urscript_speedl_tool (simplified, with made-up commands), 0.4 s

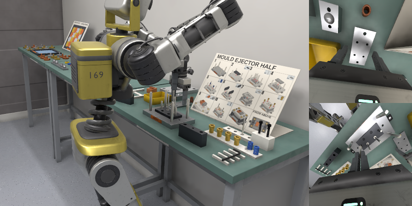R 95 330 1207, 0 100 0, -9 0 100, 5. L 139 458 1432, 1 100 0, 56 0 -83, 74. Base. Camera 488, 1 32 95, 100 -4 0

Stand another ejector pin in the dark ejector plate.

right: speedl(in_tool([0.025, 0.036, 0.119, 0.00, 0.00, 0.00]), a=5)
right: rq_move(255)
left: speedl(in_tool([0.000, 0.000, 0.000, 0.00, 0.00, 0.00]), a=5)
left: rq_move(84)
set_base([0.000, 0.000, 0.000])
